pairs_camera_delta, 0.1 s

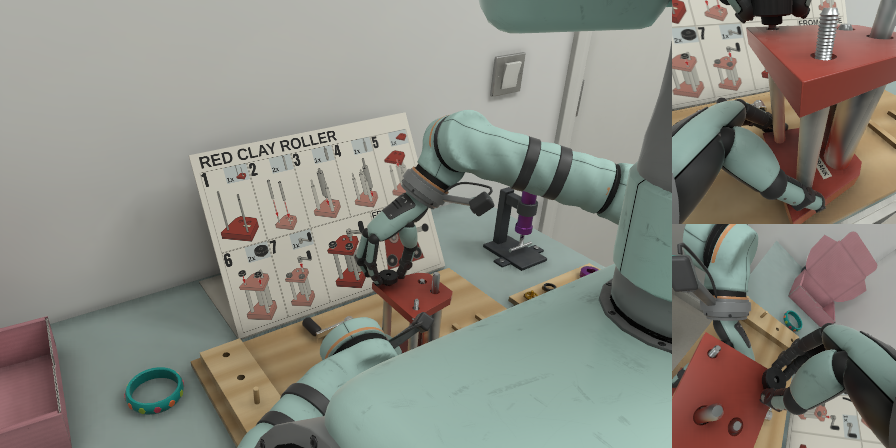R 71 69 819, 1 88 48, -96 14 -24, 21, tips 13 20 105, 18 54 106, 3 53 106. L 89 190 860, 59 49 64, 52 38 -77, 77, tips 14 7 104, 19 -81 107, 5 -84 106. Base. Camera 614, 0 -88 -48

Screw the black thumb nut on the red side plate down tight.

R: position x=+2 y=+1 z=-1 rotation rx=+0.0 ry=+22.8 rz=+12.4 grip=-16 thumb thumb_x=+1 thumb_y=+11 thumb_z=-3 index index_x=-1 index_y=-7 index_z=-3 middle middle_x=+1 middle_y=-3 middle_z=-2 | L: position x=+0 y=+3 z=+1 rotation rx=+0.9 ry=-0.7 rz=+1.1 grip=-15 thumb thumb_x=-8 thumb_y=-44 thumb_z=-3 index index_x=+0 index_y=+23 index_z=+2 middle middle_x=+1 middle_y=+15 middle_z=+0 | base forward=+0 left=+0 turn_left=+0.0
